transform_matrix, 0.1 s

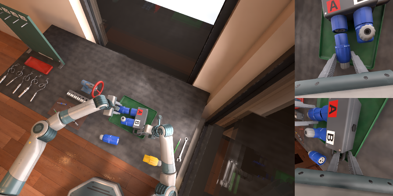R 692 -242 41, -4 58 -82, 5 -82 -58, 28. L 809 -40 45, 24 -21 -95, -97 -6 -23, 51. Camera 472 -341 1199, 38 10 -92, 28 -96 1
right matrix: 0.998 0.048 -0.039 0.692 0.062 -0.816 0.575 -0.242 -0.004 -0.577 -0.817 0.041; gripper: 0.028
left matrix: 0.012 -0.970 0.243 0.809 -0.976 -0.064 -0.207 -0.040 0.217 -0.235 -0.948 0.045; gripper: 0.051

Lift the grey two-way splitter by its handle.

right matrix: 0.998 0.048 -0.040 0.692 0.062 -0.815 0.576 -0.239 -0.005 -0.578 -0.816 0.036; gripper: 0.000
left matrix: 0.012 -0.970 0.244 0.810 -0.976 -0.064 -0.208 -0.042 0.217 -0.236 -0.947 0.045; gripper: 0.041
